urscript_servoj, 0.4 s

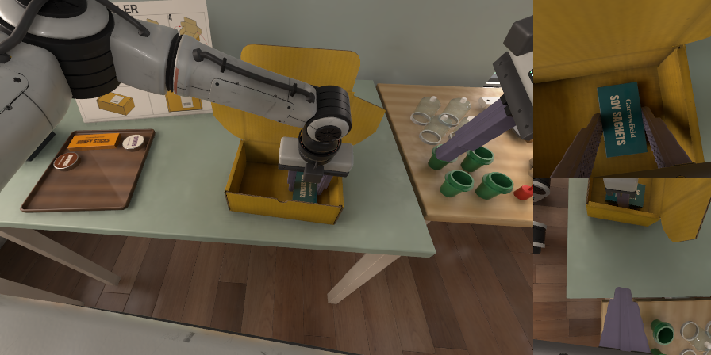R joints 122 59 -112 110 105 -78 -40, 462 -252 188, 18 13 -98, 98 -3 17, 0. L joints 98 3 -112 87 86 -67 85, 478 -33 18, 21 0 -98, -1 -100 0, 55. Torso joints 299. Base. Head 8 53. Camera 144 11 480, 60 9 -80, 15 -99 0
servoj([2.1351, 1.0297, -1.9474, 1.9240, 1.8306, -1.3648, -0.7054]) # right
rq_move(255) # right
servoj([1.7022, 0.0599, -1.9574, 1.5257, 1.5020, -1.1761, 1.4888]) # left
rq_move(146) # left
set_torso([0.299])
set_base([0.000, 0.000, 0.0000])
set_head([0.1483, 0.9194])

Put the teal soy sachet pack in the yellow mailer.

rq_move(112) # left
set_head([0.1468, 0.9190])
